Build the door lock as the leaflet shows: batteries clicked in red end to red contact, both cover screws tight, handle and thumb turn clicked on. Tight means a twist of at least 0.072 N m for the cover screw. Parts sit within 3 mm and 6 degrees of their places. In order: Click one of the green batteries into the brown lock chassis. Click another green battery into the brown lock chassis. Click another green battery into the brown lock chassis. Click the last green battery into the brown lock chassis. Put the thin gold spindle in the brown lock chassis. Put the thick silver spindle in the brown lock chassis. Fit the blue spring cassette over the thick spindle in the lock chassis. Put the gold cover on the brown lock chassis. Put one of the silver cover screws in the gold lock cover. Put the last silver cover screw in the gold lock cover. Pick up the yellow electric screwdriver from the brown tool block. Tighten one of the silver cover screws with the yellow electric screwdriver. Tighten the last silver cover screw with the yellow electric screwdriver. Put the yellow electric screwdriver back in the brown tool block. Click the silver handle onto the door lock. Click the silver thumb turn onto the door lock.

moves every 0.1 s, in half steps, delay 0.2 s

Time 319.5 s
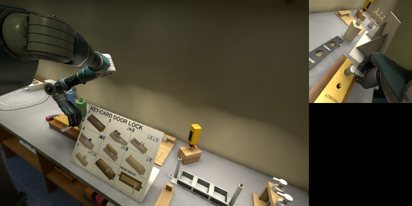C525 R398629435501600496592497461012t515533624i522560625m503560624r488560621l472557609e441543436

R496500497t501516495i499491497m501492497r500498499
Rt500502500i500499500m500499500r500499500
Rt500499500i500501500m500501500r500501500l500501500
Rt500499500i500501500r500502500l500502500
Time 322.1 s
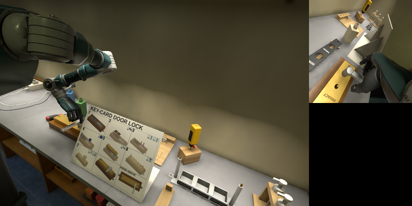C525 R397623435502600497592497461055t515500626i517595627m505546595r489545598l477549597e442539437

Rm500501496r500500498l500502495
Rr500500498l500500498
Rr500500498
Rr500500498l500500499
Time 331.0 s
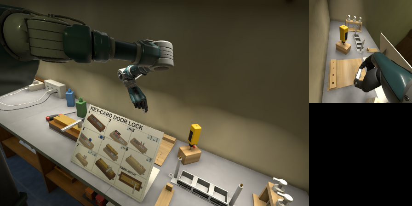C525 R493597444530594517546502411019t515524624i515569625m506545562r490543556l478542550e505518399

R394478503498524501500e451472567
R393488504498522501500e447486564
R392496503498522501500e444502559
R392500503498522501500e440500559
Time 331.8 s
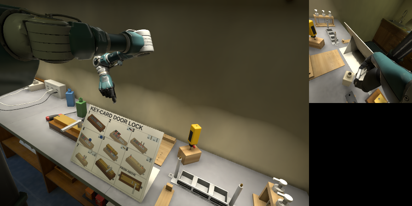C525 R449589445532595504516498401019t515524624i515569625m506545562r490543556l478542550e483511425

R394498502499520498500
R394500502499520498500
R394502502499520498500
R394504502499522498500
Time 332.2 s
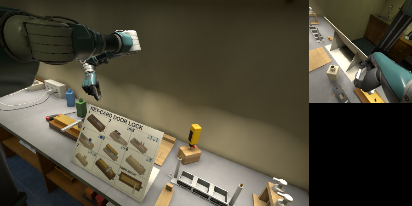C525 R423589446534594496499497400019t515524624i515569625m506545562r490543556l478542550e464515436

R397516500499524498500
R404532501499524498500
R420556502501524497500
R440578501500526496500
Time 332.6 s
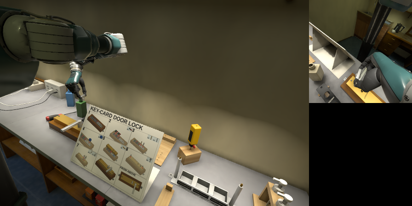C525 R401591446534593489482495402019t515524624i515569625m506545562r490543556l478542550e448521441

R466594499500524496500
R487600500500520496500
R499594498500518496500
R501582497501516497500
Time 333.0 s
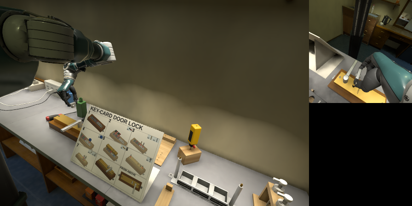C525 R389609447535592481464495407019t515524624i515569625m506545562r490543556l478542550e438534440

R499562498503510496500
R499540498501506497500
R499520498502504499500
hold
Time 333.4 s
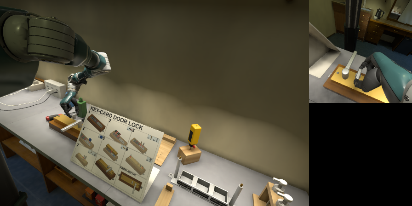C525 R390625447536591477454496411019t515524624i515569625m506545562r490543556l478542550e433543437

hold
hold
hold
R496504497502498499500
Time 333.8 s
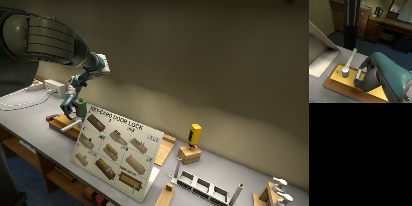C525 R390627447536591477453496412019t515524624i515569625m506545562r490543556l478542550e434544437

R494508496504498498500
R493510495506498499500
R496510496
R498510496
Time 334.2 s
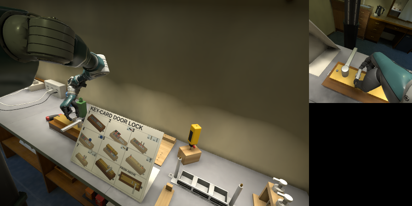C525 R389628447536591479454498411019t515524624i515569625m506545562r490543556l478542550e433544437

R498510496
R499510498t500517496
R499508498
hold
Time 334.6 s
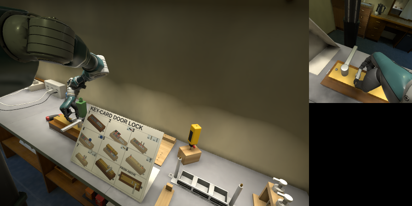C525 R389630446536591481454500411019t515524624i515569625m506545562r490543556l478542550e432545436

hold
hold
hold
R498504496501500497500
R498508496
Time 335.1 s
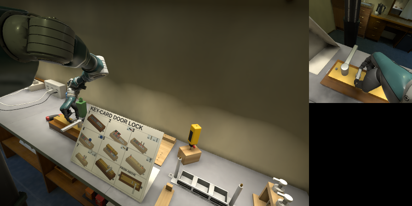C525 R389631446536591481454499411019t514524624i515569625m506545562r490543556l478542550e432546436

R496510497
R497508499
hold
R498504496
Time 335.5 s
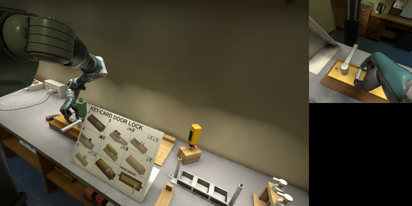C525 R389633446537591481454500411019t514523624i515569625m506545562r490543556l478542550e431547436

hold
hold
R499500498
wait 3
R499500498
hold
hold
Rt502518495i503484496
Rt501514497i502487497
Rt500506499i500495499
Rt500499500i499500500
Rt500499500i500501500
Rt500498500i500501500
Rt500498500i500502500
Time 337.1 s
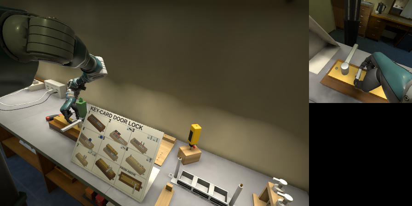C525 R389633446537591481454500411021t514522624i515570625m506545562r490543556l478542550e431547436

Rt500495500i500505500m500500501r500499501l500500501
Rt500495500i500506500m500499505r500498504l500499503
R498498496m500498507l501497504
Rm500498508r500498506l501499504
R497496499m500500506r500500504l500500502
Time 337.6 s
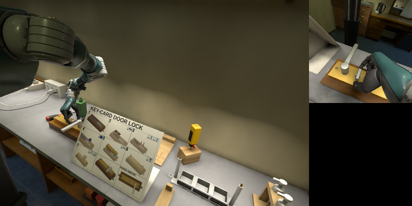C525 R389633446537591481454500411028t514517624i515576625m506544566r490542558l478541552e431547436

R496484500m500501504r500500502l500500502
R491468500501500502500t501498500i500502500r500500502l500500502
R497460495506498508500m500500502r500499503
R504460485513498516500r500500502l500500502
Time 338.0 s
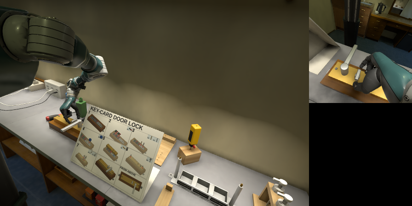C525 R388629447537591481454500411030t515516624i515578625m506544573r490541563l478540556e432544437

R511462481518500522500r500500502
R513464478520500526500
R513466476520498526500l501500501
R513466476520498526500
